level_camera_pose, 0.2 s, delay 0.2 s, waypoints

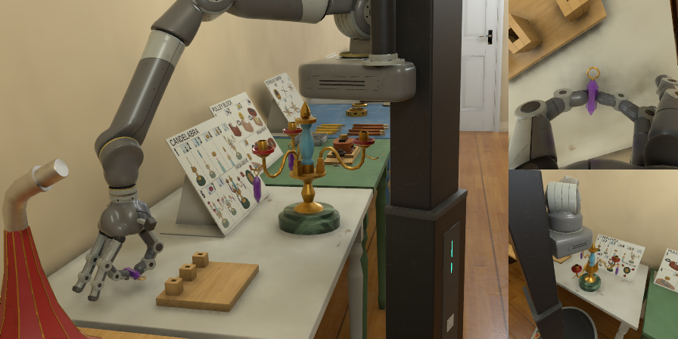R -297 542 1307, 0 100 0, -75 0 -67, 13, tips 0 -21 158, 30 108 169, 0 16 160, -30 111 168. Base. Camera 1374, -1 24 97, 100 5 0
R426635577500600500425500433013t500500500i500500500m500500500r500500500 B500500500

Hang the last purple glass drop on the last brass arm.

R426628577500600500425500434001t500503499m500495498r500502498
